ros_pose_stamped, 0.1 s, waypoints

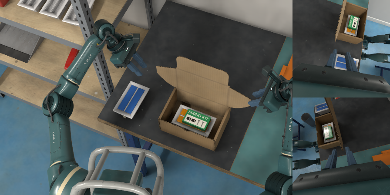R 595 -168 211, 2 61 -80, 100 -4 0, 28. L 565 243 189, 1 -56 -83, -100 -4 1, 28. Base. Camera -195 -314 1599, 41 30 -86, 44 -89 -10
right_pose: {position: {x: 0.5947, y: -0.1681, z: 0.2106}, orientation: {x: -0.684, y: -0.656, z: -0.229, w: 0.223}}
right_gripper: {position: 0.0276}
left_pose: {position: {x: 0.5653, y: 0.2433, z: 0.1894}, orientation: {x: 0.689, y: -0.662, z: 0.208, w: 0.208}}
left_gripper: {position: 0.0276}
base: {forward: 0.0000, left: 0.0000, turn_left: 0.000}

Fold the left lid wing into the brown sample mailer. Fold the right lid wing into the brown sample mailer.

right_pose: {position: {x: 0.6026, y: -0.1829, z: 0.1925}, orientation: {x: -0.670, y: -0.682, z: -0.203, w: 0.214}}
left_pose: {position: {x: 0.5873, y: 0.2305, z: 0.1936}, orientation: {x: 0.683, y: -0.670, z: 0.206, w: 0.205}}
base: {forward: 0.0006, left: -0.0001, turn_left: 0.000}
